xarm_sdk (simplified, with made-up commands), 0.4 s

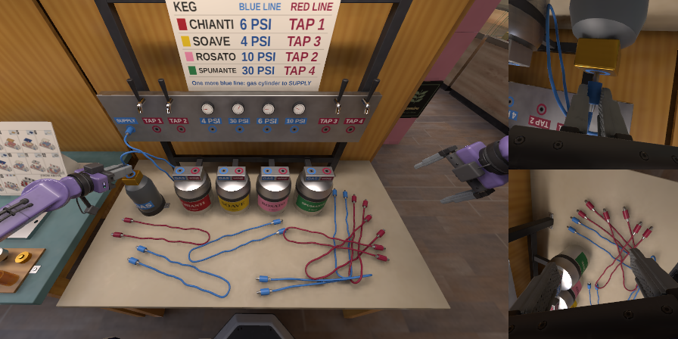R 455 -478 334, 31 14 -94, -85 -41 -34, 94. L 571 449 245, 84 -30 -45, 34 94 0, 17. Base. Head 1 48. Camera 127 0 739, 67 1 -74, 1 -100 0
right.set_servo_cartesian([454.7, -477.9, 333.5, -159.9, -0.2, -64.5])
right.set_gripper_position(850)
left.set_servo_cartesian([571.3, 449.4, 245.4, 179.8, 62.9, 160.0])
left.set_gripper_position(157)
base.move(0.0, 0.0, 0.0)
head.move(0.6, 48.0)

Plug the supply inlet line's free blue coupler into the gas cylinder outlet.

right.set_servo_cartesian([455.8, -477.2, 333.6, -160.0, -0.2, -64.5])
left.set_servo_cartesian([565.1, 450.9, 247.6, 180.2, 62.3, 160.2])
left.set_gripper_position(3)
